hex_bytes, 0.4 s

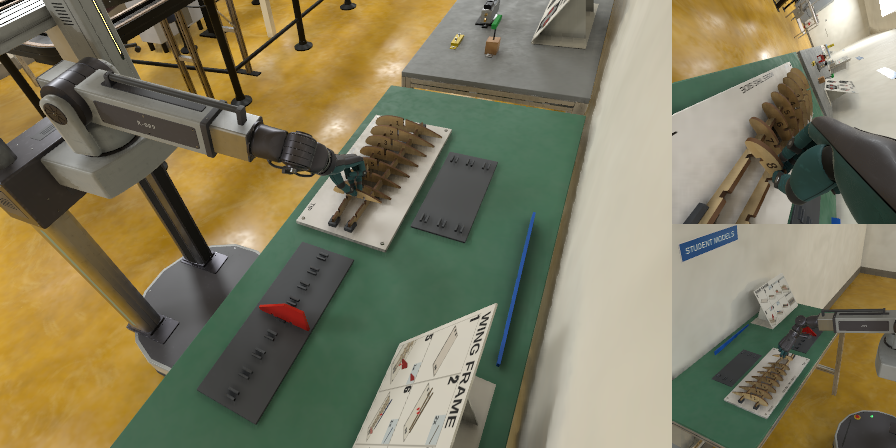R -39 736 786, 35 92 -18, 45 1 89, 2, tips 14 39 122, 23 55 121, 6 56 123, -8 29 64, -17 31 57. Base. Camera 794, -9 74 67, 99 12 0

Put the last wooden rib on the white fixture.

82B7FC84E7C57BF8B4FFF800800800800800800800800800800800800800800800800800800
